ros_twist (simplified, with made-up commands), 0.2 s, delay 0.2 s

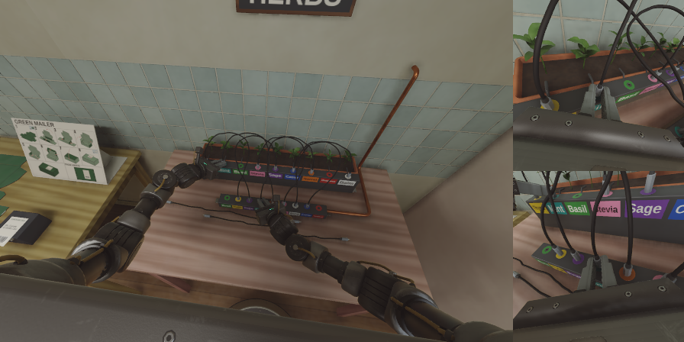R 560 42 54, 77 44 -47, 50 -87 0, 11. L 698 241 118, 77 -44 -46, -50 -86 0, 11. Base. Camera 127 10 802, 62 8 -78, 12 -99 0

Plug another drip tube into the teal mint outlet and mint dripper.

right_twist: {linear: {x: 0.000, y: 0.000, z: 0.000}, angular: {x: 0.00, y: -0.03, z: 0.00}}
right_gripper: {position: 0.029}
left_twist: {linear: {x: 0.000, y: 0.000, z: 0.000}, angular: {x: 0.00, y: 0.00, z: 0.00}}
left_gripper: {position: 0.029}
cmd_vel: {linear: {x: 0.000, y: 0.000}, angular: {z: 0.00}}
